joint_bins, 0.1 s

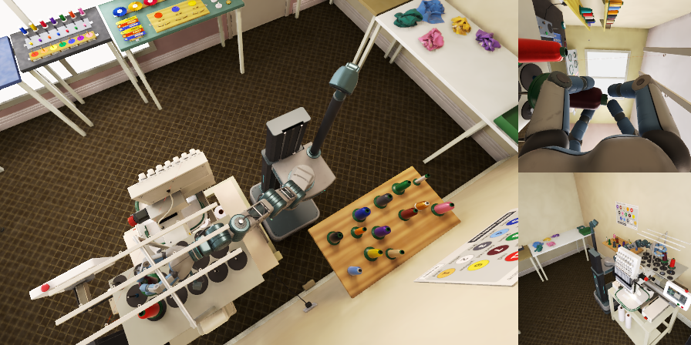R joints 58 16 28 37 12 23 38, 261 -790 493, 8 -100 2, -68 -4 73, 37, tips 0 -36 157, 20 0 151, 0 20 151, -37 0 157. Torso joints 590. Base. Camera 401 -472 1338, -33 18 -93, 46 89 1

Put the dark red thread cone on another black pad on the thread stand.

129 126 131 123 130 130 127 34 128 128 128 128 128 128 128 128 128 128 128 128 128 128 128 128
